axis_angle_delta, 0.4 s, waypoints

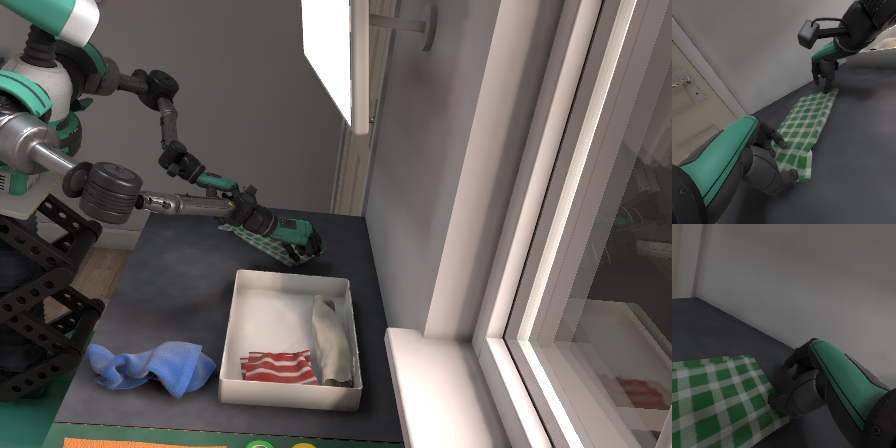R 713 -90 26, 37 22 -90, 92 1 39, 22, tips 18 20 125, 15 72 125, 7 44 75, -10 40 66, -21 39 60. L 512 72 25, 36 -21 -91, -93 0 -36, 21, tips 15 -22 124, 15 -72 125, 7 -43 74, -10 -40 66, -21 -39 60. Base. Camera 620 -1492 808, 10 89 -44, 99 -4 13

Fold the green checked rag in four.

right position: 0.3 -0.4 0.1; rotation: -0.73 -0.63 -0.26 0.3; gripper: 2.1; thumb: -0.6 0.1 -0.1; index: 0.0 0.0 0.0; middle: 0.0 -0.1 -0.1; ring: 0.0 0.0 0.0; little: 0.0 0.0 0.0
left position: 0.0 0.0 0.1; rotation: 0.95 0.31 0.02 0.1; gripper: 2.7; thumb: -0.2 0.6 0.0; index: 0.0 0.0 0.0; middle: 0.0 0.0 0.0; ring: 0.0 0.0 0.1; little: 0.0 0.1 0.0
base: 0.0 0.0 0.0
